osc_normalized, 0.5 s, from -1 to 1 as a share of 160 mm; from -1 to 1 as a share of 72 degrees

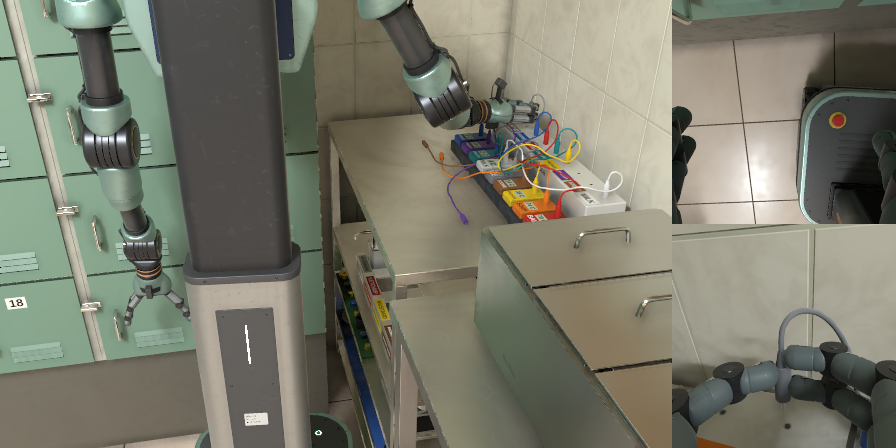R 476 -705 1017, 37 -92 -11, -93 -38 0, 4, tips 0 -12 130, 12 8 130, -12 10 131. L 217 263 607, 15 3 -99, 0 -100 -3, 126, tips 0 75 145, 12 -74 147, -12 -74 147. Base. Camera -1195 -137 1641, 87 -3 -49, -5 -100 -3

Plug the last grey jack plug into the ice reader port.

[-0.012, 0.021, -0.073, -0.007, 0.013, 0.000, 1.00, 0.000, 0.000, 0.000, 0.000, 0.000, 0.000, 0.000, 0.000, 0.000, 0.000, 0.000, 0.000, 0.000, 0.000, 0.000, -1.00, 0.000, 0.000, 0.000, 0.000, 0.000, 0.000, 0.000, 0.000, 0.000, 0.000, 0.000, 0.000]
